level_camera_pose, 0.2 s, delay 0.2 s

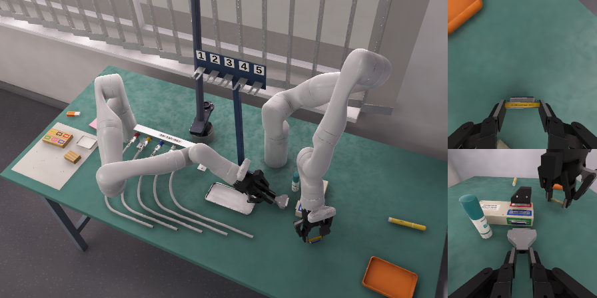R 75 1306 861, 80 53 -28, -33 0 -94, 19. L 215 1303 695, 7 96 -26, -95 -1 -31, 53. Camera 2147, -6 76 64, 100 7 0
R519827465580553472467500406019 L554826424507596474405499469053

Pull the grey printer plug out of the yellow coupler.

R519826465580553472467500406000 L554829423510596475409499459043
